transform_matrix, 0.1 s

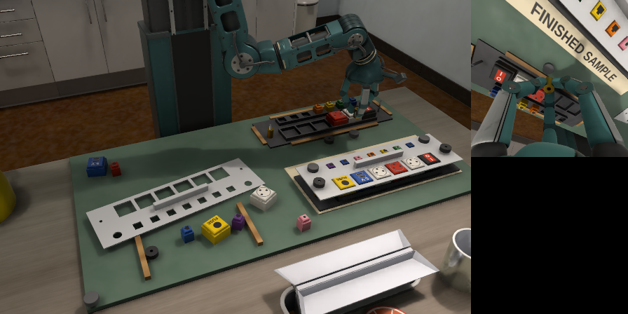R 183 387 853, 1 -1 -100, 8 -100 1, 11, tips 0 -15 152, 12 7 152, -12 7 152. Base. Camera 984 -298 1457, -74 30 -61, 38 93 -1
matrix: 0.997 0.082 0.008 0.183 0.082 -0.997 -0.009 0.387 0.007 0.009 -1.000 0.853; gripper: 0.011; thumb: 0.000 -0.015 0.152; index: 0.012 0.007 0.152; middle: -0.012 0.007 0.152
base: 0.000 0.000 0.000

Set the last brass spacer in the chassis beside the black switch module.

matrix: 0.980 0.198 0.003 0.150 0.198 -0.980 0.002 0.452 0.003 -0.002 -1.000 0.852; gripper: 0.000; thumb: 0.000 0.001 0.143; index: -0.006 -0.005 0.140; middle: 0.004 -0.005 0.141
